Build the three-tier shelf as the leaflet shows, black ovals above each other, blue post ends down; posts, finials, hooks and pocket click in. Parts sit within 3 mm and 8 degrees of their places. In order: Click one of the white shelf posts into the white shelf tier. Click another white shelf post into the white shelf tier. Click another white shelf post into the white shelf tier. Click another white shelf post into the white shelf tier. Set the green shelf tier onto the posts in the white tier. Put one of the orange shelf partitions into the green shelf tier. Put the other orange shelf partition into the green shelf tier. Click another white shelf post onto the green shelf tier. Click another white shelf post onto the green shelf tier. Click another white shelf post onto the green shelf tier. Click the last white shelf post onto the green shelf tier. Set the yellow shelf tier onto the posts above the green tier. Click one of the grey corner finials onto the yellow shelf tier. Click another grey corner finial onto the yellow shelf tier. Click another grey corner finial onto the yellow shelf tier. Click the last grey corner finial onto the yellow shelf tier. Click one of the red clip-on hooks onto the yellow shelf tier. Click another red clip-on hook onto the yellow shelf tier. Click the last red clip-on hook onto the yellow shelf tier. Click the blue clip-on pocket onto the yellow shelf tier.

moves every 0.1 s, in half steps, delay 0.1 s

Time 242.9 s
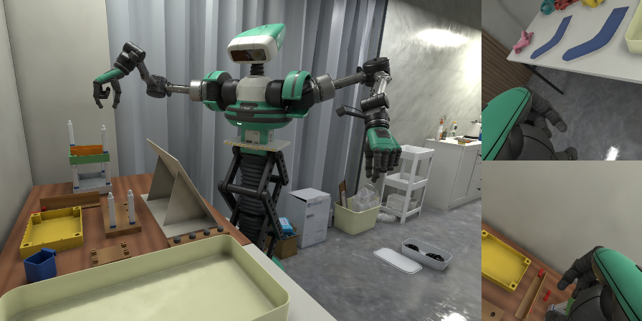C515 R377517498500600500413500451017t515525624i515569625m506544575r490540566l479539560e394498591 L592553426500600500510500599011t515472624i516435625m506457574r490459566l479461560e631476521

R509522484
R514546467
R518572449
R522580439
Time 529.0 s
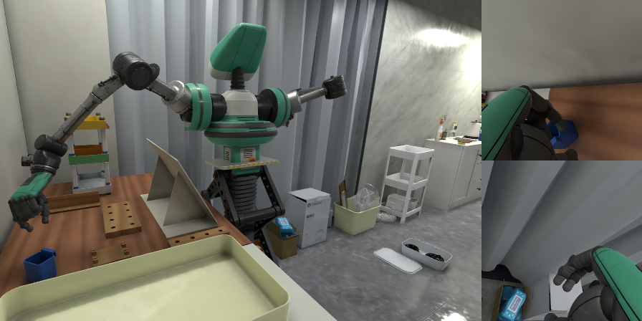C515 R573547675500600500489500599036t515521624i524573626m506573626r490540566l479539560e610490573 L362594414525597495531497595014t515474624i516433626m507457574r490460566l479461559e414488466

L565512442497498507500e519496493
L548514461e499496502
L525510481499500502500e491498505
Le494498504
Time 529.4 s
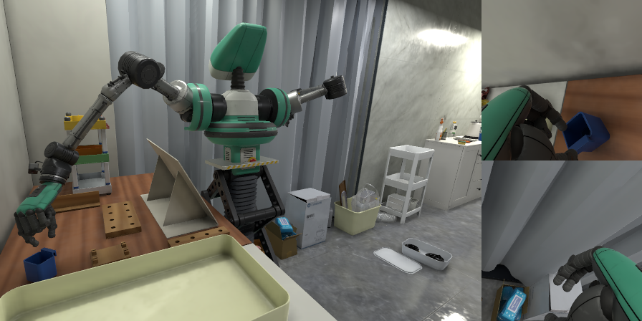C515 R574547675500600500489500599036t515521624i524573626m506573626r490540566l479539560e610490573 L375596401520598494530500595014t515474624i516433626m507457574r490460566l479461559e418487464

hold
L500498500
hold
L501508503
L501524507499500502500
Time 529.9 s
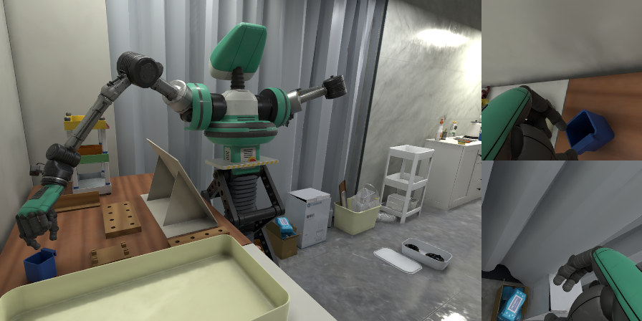C515 R574547675500600500489500599036t515521624i524573626m506573626r490540566l479539560e610490573 L376596400520598494530500595014t515474624i516433626m507457574r490460566l479461559e417487464

L501538507
L500542504
L499532502
L499516502
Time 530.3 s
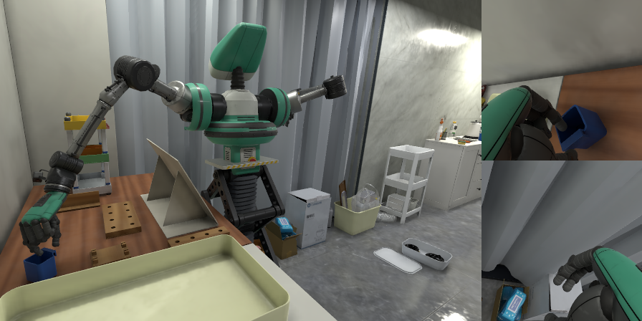C515 R574547675500600500489500599036t515521624i524573626m506573626r490540566l479539560e610490573 L376603401520598494530500596014t515474624i516433626m507457574r490460566l479461559e414491464

hold
hold
Lt500495500i500506500
hold
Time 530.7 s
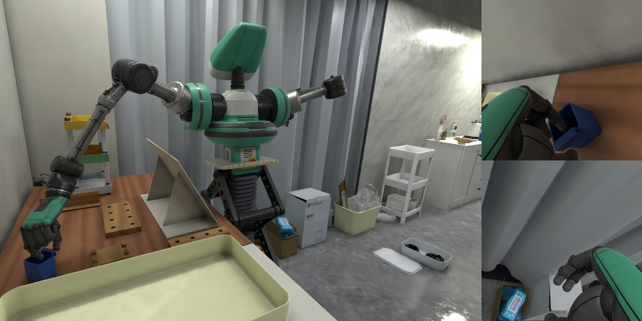C515 R574547675500600500489500599036t515521624i524573626m506573626r490540566l479539560e610490573 L376605402520598494530500596014t515474624i516433626m507457574r490460566l479461559e413492464

Lt500495500i500506500
Lt500496500i500506500
Lt500496500i501506500
Lt500496500i501506500
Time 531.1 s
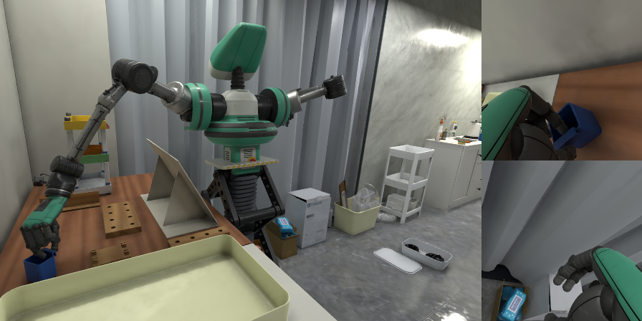C515 R573547675500600500489500599036t515521624i524573626m506573626r490540566l479539560e610490573 L376605402520598493530500595006t515469624i516439626m507457574r490460566l479461559e413492464

Lt500496500i501507500
Lt500499500i500503499
Lt500494498i501508497m500500499r500500499l500500499
Lt501488496i502512495m500500497r500500497l500500497
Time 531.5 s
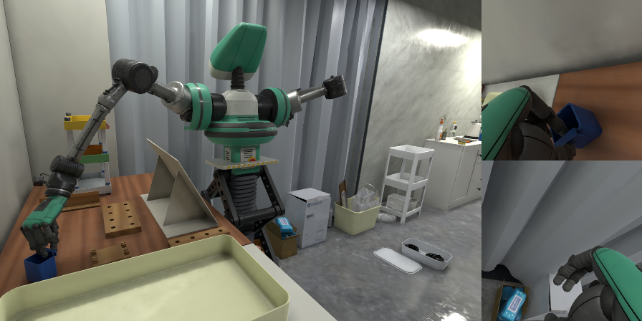C515 R574547675500600500489500599036t515521624i524573626m506573626r490540566l479539560e610490573 L376605402520598493530501595001t515467625i516444627m507457574r490460566l479461559e413492464

Lt502484494i503514494
Lm500500497r500500497
Li502514494m500500497r500500497l501499498
Lm500500497l501499498
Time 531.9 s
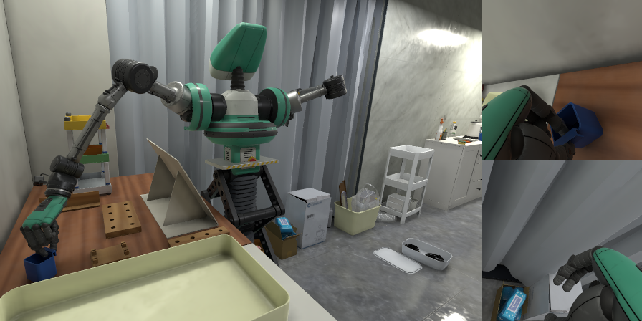C515 R574547675500600500489500599036t515521624i524573626m506573626r490540566l479539560e610490573 L376605402520598493530500596000t515465624i517445626m507457571r490460563l479461557e413492464

Lm500500497r500500497l501499498
Lm500500497r500500497l500500498
hold
L500496500m500500497r500499497l500500498
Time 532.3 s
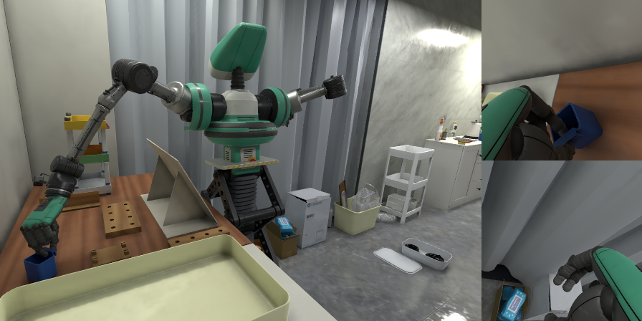C515 R574547675500600500489500599036t515521624i524573626m506573626r490540566l479539560e610490573 L376605402520598493530500595000t515465624i516445625m507456567r490460559l479460554e413492464

L500482500
L501464498
L501456498m500499498r499499499l500499499
L500460500e521476501
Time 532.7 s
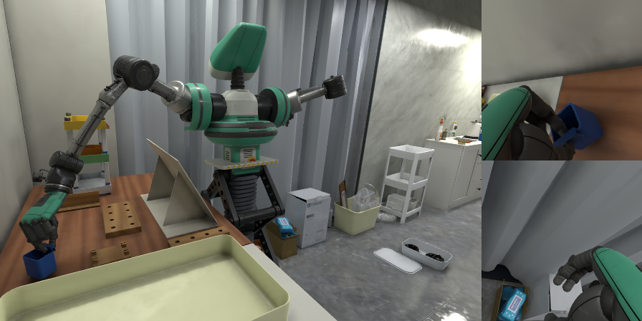C515 R573547675500600500489500599036t515521624i524573626m506573626r490540566l479539560e610490573 L376600401520598493530501595000t515465624i516445625m507456564r490459557l479460552e415490465

L501476503
L500490500r500498499l500499499
hold
hold
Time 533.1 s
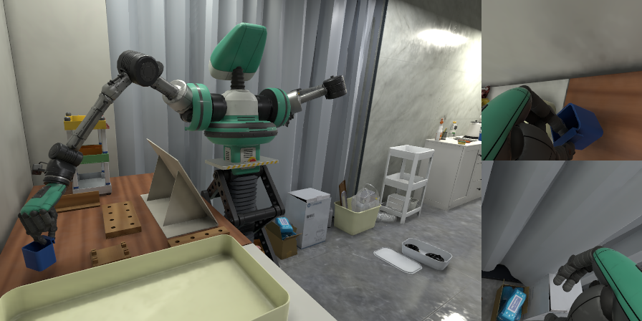C515 R574547675500600500489500599036t515521624i524573626m506573626r490540566l479539560e610490573 L376596401520598493530501595000t515465624i516445625m507455563r490457556l478458551e417486465

hold
L509484509499490502500e494484513
L516468519499478502500e485466526
L520460527499468502500e477458538
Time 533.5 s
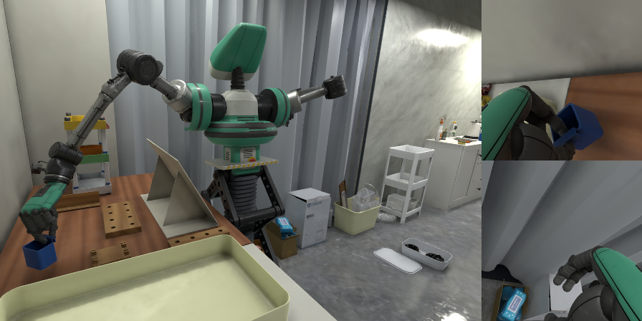C515 R574547675500600500489500599036t515521624i524573626m506573626r490540566l479539560e610490573 L377594402519598494526501597000t515465624i516445625m507455563r490457556l478458551e417485466

L519464534501462503500e481464535
L515474538501460503500
L507484541500460504500
L502492543501460507500
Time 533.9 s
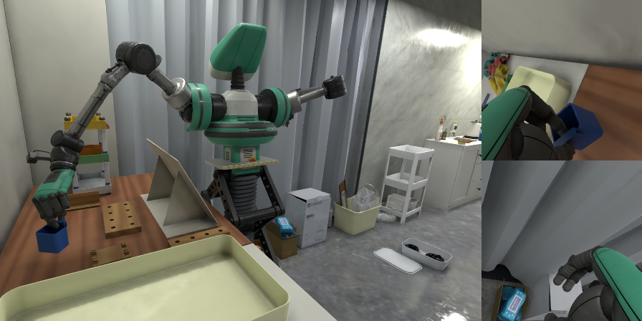C515 R573547675500600500489500599036t515521624i524573626m506573626r490540566l479539560e610490573 L380588410518598499500501600000t515465624i516445625m507455563r490457556l478458551e414478473

L496494545501460507500
L493496548501460507500
L487498549501460507500
L485498550503460508500
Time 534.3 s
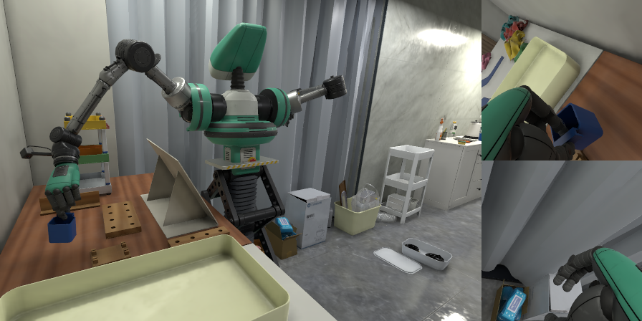C515 R574547675500600500489500599036t515521624i524573626m506573626r490540566l479539560e610490573 L379587419512599503472501596000t515465624i516445625m507455563r490457556l478458551e412476475

L482494551503460508500
L481492553503460508500e497500501
L479488554501460507500e497500501
L478486556504460506500
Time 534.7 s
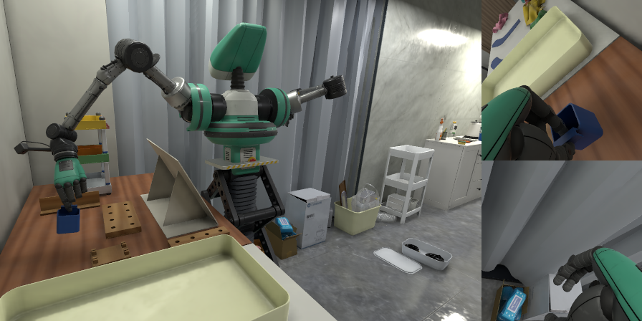C515 R574547675500600500489500599036t515521624i524573626m506573626r490540566l479539560e610490573 L375586430505600506447497584000t515465624i516445625m507455563r490457556l478458551e410475477

L475484557504460506500
L474482559504460506500
L472480560504460506500
L472474560504460506500
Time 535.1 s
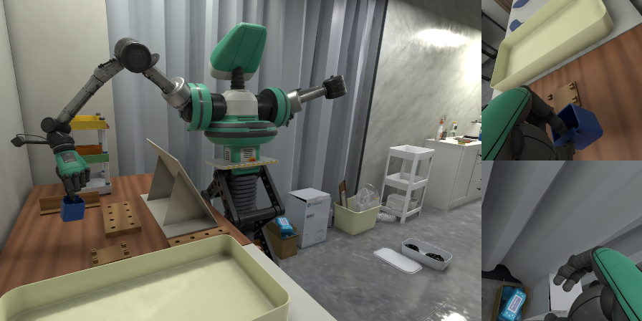C515 R573547675500600500489500599036t515521624i524573626m506573626r490540566l479539560e610490573 L369582441498600509425493566000t515465624i516445625m507455563r490457556l478458551e409475478

L470468559506460505500
L470462559506460505500
L469456560507460503500
L469450560507460503500
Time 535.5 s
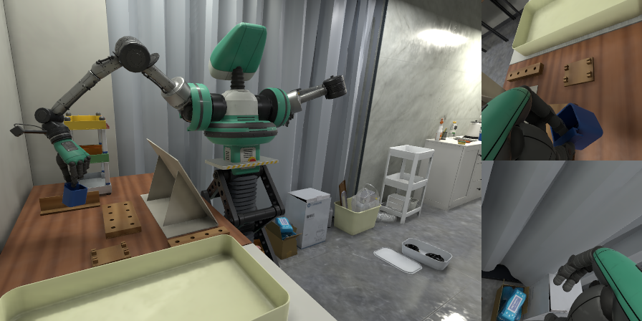C515 R574547675500600500489500599036t515521624i524573626m506573626r490540566l479539560e610490573 L363576454491599510410488542000t515465624i516445625m507455563r490457556l478458551e408474479

L467442560507460503500e509496495
L468434558507460503500e513494495
L469428556507460503500
L471424552506460505500
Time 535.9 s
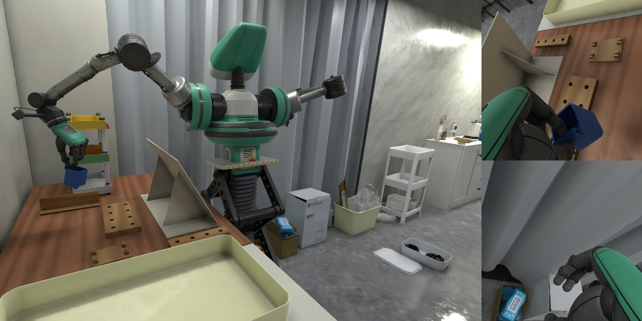C515 R573547675500600500489500599036t515521624i524573626m506573626r490540566l479539560e610490573 L356563466486598512402484515000t515465624i516445625m507455563r490457556l478458551e410473480

L471418552506460505500
L471414551506460505500
L474412550506460505500
L475414548505460507500
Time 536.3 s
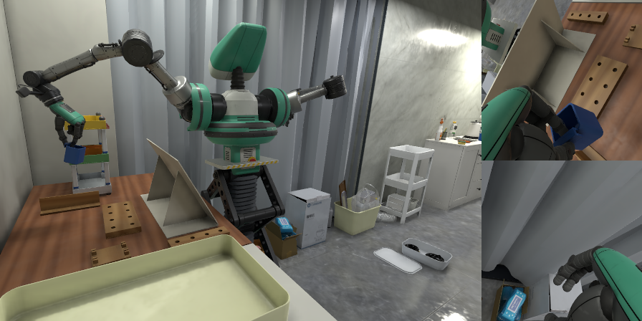C515 R573547675500600500489500599036t515521624i524573626m506573626r490540566l479539560e610490573 L350547476479597510403481486000t515465624i516445625m507455563r490457556l478458551e411469482

L478416547504460506500
L479418550505460504500
L477422553505460504500e513492502
L478426556503460504500e515504483
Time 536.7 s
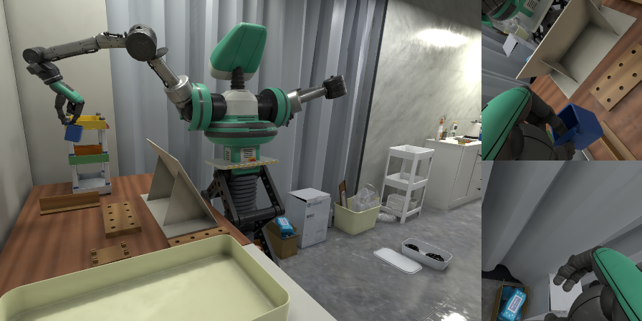C515 R574547675500600500489500599036t515521624i524573626m506573626r490540566l479539560e610490573 L345530486473596506411478459000t515465624i516445625m507455563r490457556l478458551e414464486

L479428559503460504500e512512475
L480434561503460504500e504512482
L479440563504458502500e498510490
L478448569503458499500e491510496
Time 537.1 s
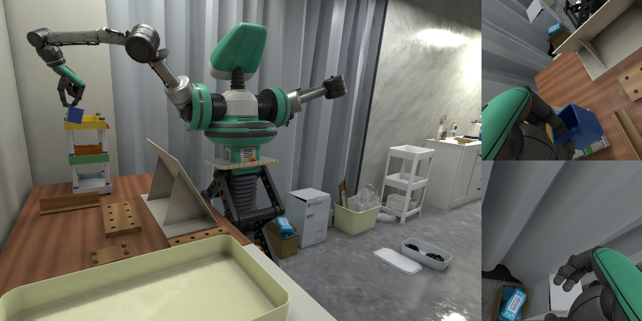C515 R574547675500600500489500599036t515521624i524573626m506573626r490540566l479539560e610490573 L341516498470595499427477436000t515465624i516445625m507455563r490457556l478458551e416465483

L476452573503458499500e486510498
L475462575504460497500e482510500
L475466575505460498500e481510502
L474474578505460498500e478512505
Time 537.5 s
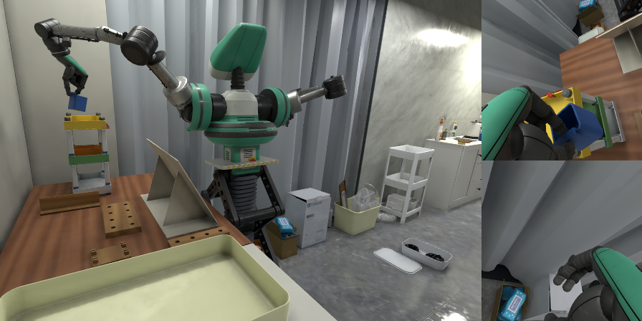C515 R574547675500600500489500599036t515521624i524573626m506573626r490540566l479539560e610490573 L336506513473596493448479417000t515465624i516445625m507455563r490457556l478458551e413467483

L473480580505458498500e474514508
L472488582506458496500e471514510
L469494583506460496500e471512515
L469500583505460498500e475502524
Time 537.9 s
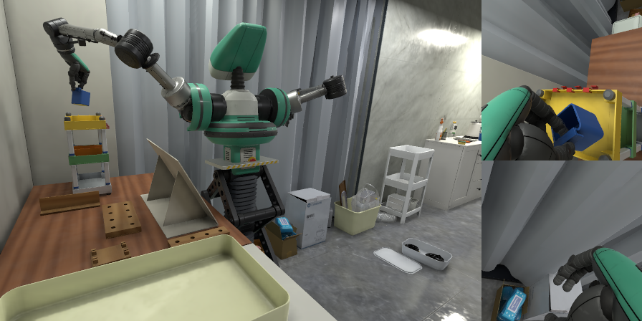C515 R574547675500600500489500599036t515521624i524573626m506573626r490540566l479539560e610490573 L332503527477597490470483406000t515465624i516445625m507455563r490457556l478458551e408470485

L467504584505460498500
L467510584507460499500e479494534
L464516585509460500500e478498532
L462524584508460502500e478496536
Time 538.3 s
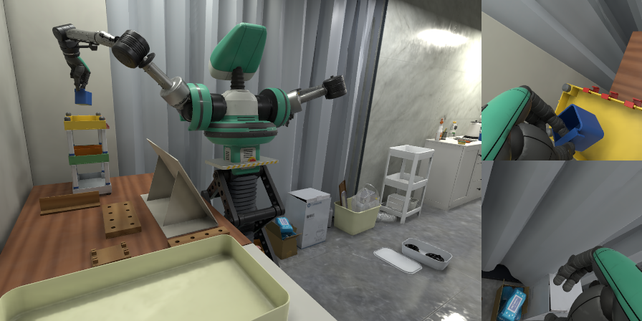C515 R574547675500600500489500599036t515521624i524573626m506573626r490540566l479539560e610490573 L325503546483598488501488401000t515465624i516445625m507455563r490457556l478458551e403469491

L459528582508458502500
L457532581507458503500
L458536579508460506500
L455538576509462509500
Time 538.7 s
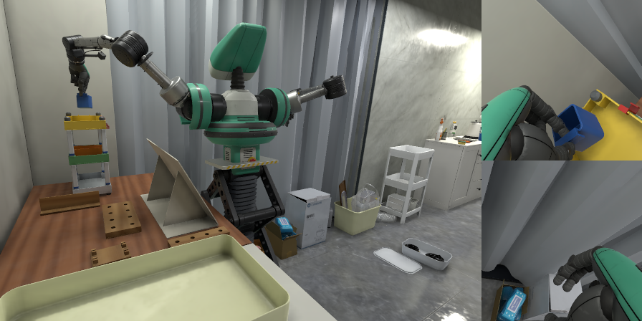C515 R573547675500600500489500599036t515521624i524573626m506573626r490540566l479539560e610490573 L316509563486598489529493404000t515465624i516445625m507455563r490457556l478458551e399468501

L455538571510464511500
L461548559510470511500
L472558544508480511500
L484560524505490507500
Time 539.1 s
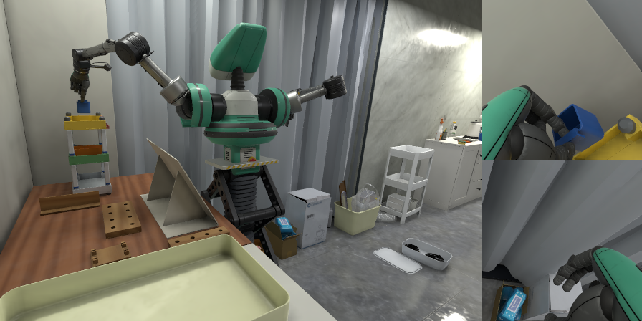C515 R574547675500600500489500599036t515521624i524573626m506573626r490540566l479539560e610490573 L308518577483598492550502413000t515465624i516445625m507455563r490457556l478458551e396466512

L495556506501496503500
L498544499
L498514499
hold
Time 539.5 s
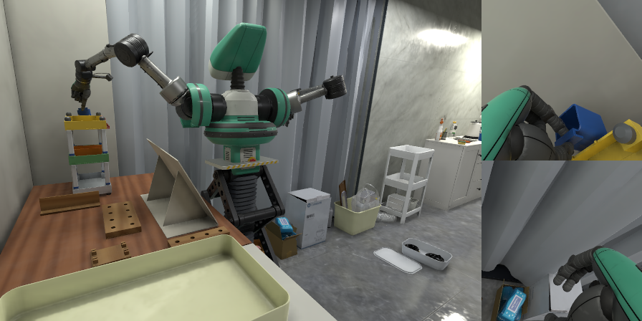C515 R573547675500600500489500599036t515521624i524573626m506573626r490540566l479539560e610490573 L306526579481598493552504415000t514464623i516444625m507455563r490457556l478458551e395467514

hold
hold
L503504495506498505500
L507510490512494508500
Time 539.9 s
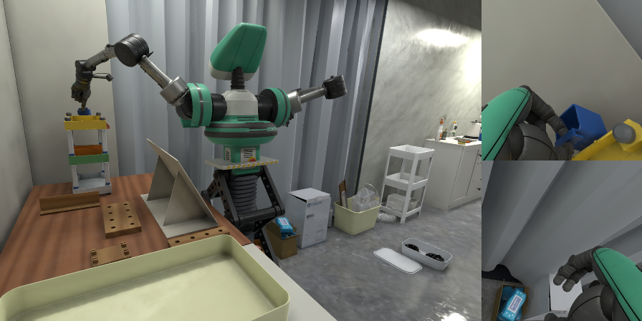C515 R574547675500600500489500599036t515521624i524573626m506573626r490540566l479539560e610490573 L307526579481598493552504415000t514464623i516444625m507455563r490457556l478458551e395467514

L513512486518492509500
L515512487518494509500
L511514490514496509500t504487496
L507516495506496505500
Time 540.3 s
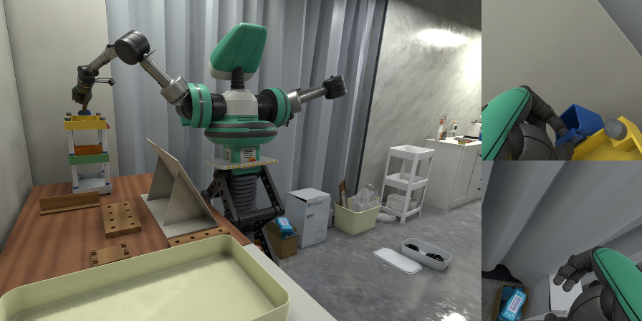C515 R574547675500600500489500599036t515521624i524573626m506573626r490540566l479539560e610490573 L308528577475597502555516418000t514464623i516444625m507455563r490457556l478458551e398465507

L504518497
L500520500
L496516498498500499500
L496510498496500498500
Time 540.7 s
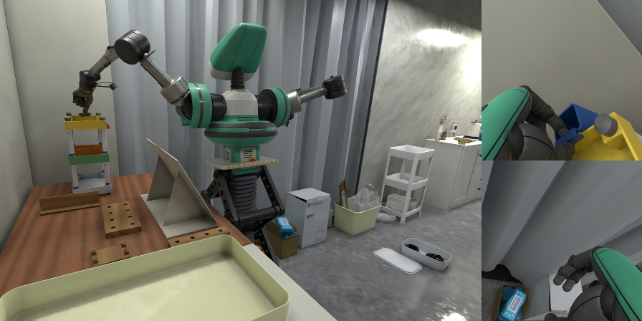C515 R574547675500600500489500599036t515521624i524573626m506573626r490540566l479539560e610490573 L309532576473596504556519420000t515465624i516445625m507455563r490457556l478458551e399465506

L496504498
L496502498496500500500
L498502499495500506500
L502502501491500514500
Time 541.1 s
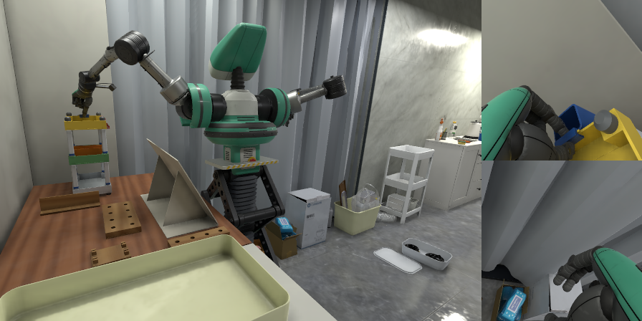C515 R573547675500600500489500599036t515521624i524573626m506573626r490540566l479539560e610490573 L308533576473596502556517419000t515465624i516445625m507455563r490457556l478458551e398466507

L504502502491500514500
L504502502494500508500
L502502501498500504500
hold
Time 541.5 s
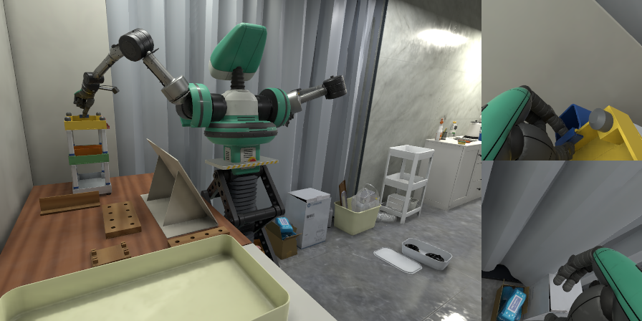C515 R574547675500600500489500599036t515521624i524573626m506573626r490540566l479539560e610490573 L308534576466594497555517418000t515465624i516445625m507455563r490457556l478458551e400462511

L500502500
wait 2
L502508501t504477491i504524489m500500501r500500501l500500501
L504516500t506466484i507534481
L507522499t507465482i508535479
